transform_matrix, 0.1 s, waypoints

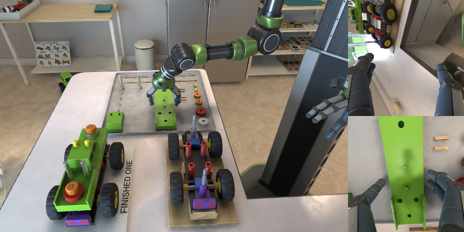R 463 -402 961, -9 -14 -99, -83 56 0, 88, tips 0 -53 146, 12 52 147, -12 52 147. L 298 141 1100, 65 -24 -72, -68 25 -69, 126, tips 0 75 145, 12 -74 147, -12 -74 147. Base. Camera 965 287 1567, -49 -61 -63, -78 63 0
right matrix: -0.554 -0.827 -0.095 0.463 -0.815 0.562 -0.144 -0.402 0.173 -0.002 -0.985 0.961; gripper: 0.088; thumb: 0.000 -0.053 0.146; index: 0.012 0.052 0.147; middle: -0.012 0.052 0.147
left matrix: -0.342 -0.676 0.653 0.298 -0.940 0.247 -0.237 0.141 -0.001 -0.694 -0.720 1.100; gripper: 0.126; thumb: 0.000 0.075 0.145; index: 0.012 -0.074 0.147; middle: -0.012 -0.074 0.147
base: 0.000 0.000 0.000

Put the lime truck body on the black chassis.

right matrix: -0.554 -0.828 -0.090 0.463 -0.815 0.561 -0.145 -0.402 0.171 -0.007 -0.985 0.941; gripper: 0.080; thumb: 0.000 -0.049 0.146; index: 0.012 0.048 0.147; middle: -0.012 0.047 0.147
left matrix: -0.339 -0.677 0.654 0.298 -0.941 0.245 -0.234 0.141 -0.002 -0.694 -0.720 1.100
base: 0.000 0.000 -0.001
